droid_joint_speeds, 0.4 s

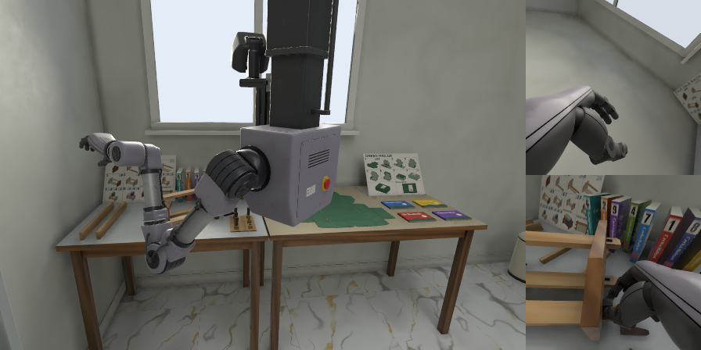R joints 27 5 87 8 -77 42, 636 -275 859, 11 46 -88, 84 -51 -16, 0, tips 15 36 124, 21 56 125, 5 45 63, -12 43 56, -28 40 51. L joints 31 13 132 6 -74 0, 578 315 1223, 79 11 -61, -62 12 -78, 42, tips 15 -18 124, 23 -75 126, 5 -75 125, -13 -76 122, -34 -76 110. Torso joints 419. Base. Camera -435 702 1438, 59 -76 -28, -78 -62 2

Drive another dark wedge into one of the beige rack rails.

[0.04, 0.00, -0.12, 0.01, -0.01, 0.00, 1.00, 0.000, 0.000, 0.000, 0.000, 0.000, 0.000, 0.000, 0.000, 0.000, 0.000, 0.000, 0.000, 0.000, 0.000, 0.000, 0.00, 0.00, 0.00, 0.00, 0.00, 0.00, 0.56, 0.000, 0.000, 0.000, 0.000, 0.000, 0.000, 0.000, 0.000, 0.000, 0.000, 0.000, 0.000, 0.000, 0.000, 0.000, 0.000, 0.000, 0.000, 0.000]
